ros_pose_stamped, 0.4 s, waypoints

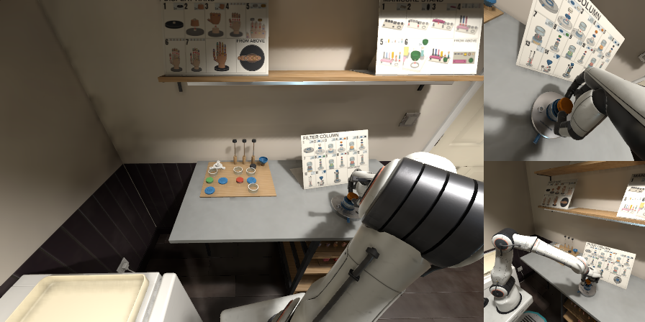R 454 -455 976, 1 -2 -100, 91 -41 2, 21, tips 23 37 155, 24 95 156, 9 64 89, -14 61 79, -31 60 72. Base. Camera 27 140 1553, 81 -14 -57, -17 -99 0
pose: {position: {x: 0.4539, y: -0.4552, z: 0.9765}, orientation: {x: 0.840, y: 0.542, z: 0.000, w: 0.009}}
gripper: {position: 0.0214}
thumb: {thumb_x: 0.0233, thumb_y: 0.0371, thumb_z: 0.1552}
index: {index_x: 0.0239, index_y: 0.0955, index_z: 0.1565}
middle: {middle_x: 0.0089, middle_y: 0.0640, middle_z: 0.0889}
ring: {ring_x: -0.0142, ring_y: 0.0609, ring_z: 0.0792}
little: {little_x: -0.0313, little_y: 0.0595, little_z: 0.0718}
base: {forward: 0.0000, left: 0.0000, turn_left: 0.000}

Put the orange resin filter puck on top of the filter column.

pose: {position: {x: 0.4538, y: -0.4551, z: 0.9649}, orientation: {x: 0.840, y: 0.542, z: 0.000, w: 0.008}}
gripper: {position: 0.0063}
thumb: {thumb_x: 0.0241, thumb_y: 0.0446, thumb_z: 0.1532}
index: {index_x: 0.0246, index_y: 0.0889, index_z: 0.1541}
middle: {middle_x: 0.0089, middle_y: 0.0634, middle_z: 0.0897}
ring: {ring_x: -0.0143, ring_y: 0.0609, ring_z: 0.0791}
little: {little_x: -0.0306, little_y: 0.0591, little_z: 0.0723}
base: {forward: 0.0000, left: 0.0001, turn_left: 0.000}
